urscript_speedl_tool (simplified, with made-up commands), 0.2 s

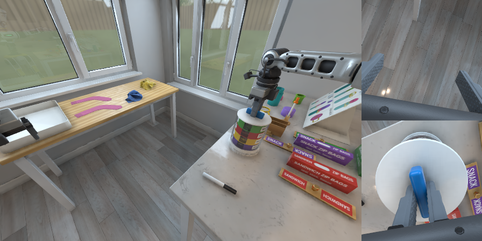R 309 298 472, 0 100 0, 77 0 63, 16. L -494 284 270, -39 88 28, 57 0 82, 106. Base. Head -17 36. Camera 1369, 0 58 81, 100 0 0

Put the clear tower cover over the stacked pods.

right: speedl(in_tool([0.002, -0.004, 0.002, -0.01, -0.01, 1.93]), a=5)
right: rq_move(254)
left: speedl(in_tool([0.000, 0.000, 0.000, 0.00, 0.00, 0.00]), a=5)
left: rq_move(10)
set_base([0.000, 0.000, 0.00])
set_head([0.00, 0.00])
